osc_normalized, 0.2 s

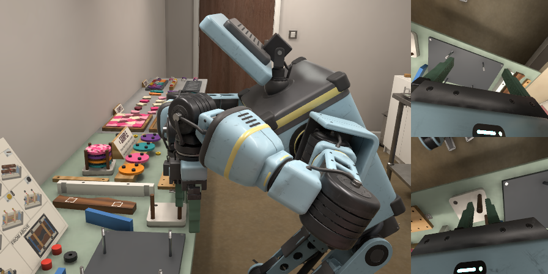R 417 99 81, 1 -1 -100, 14 99 -1, 27. L 401 384 202, 0 0 -100, 0 100 0, 110. Base. Camera 448 1102 604, -10 -94 -32, -100 10 2

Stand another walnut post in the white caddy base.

[-0.001, -0.017, 0.118, 0.000, 0.000, 0.000, 0.51, 0.000, 0.000, 0.000, 0.000, 0.000, 0.000, -1.00, 0.000, 0.000, 0.000]
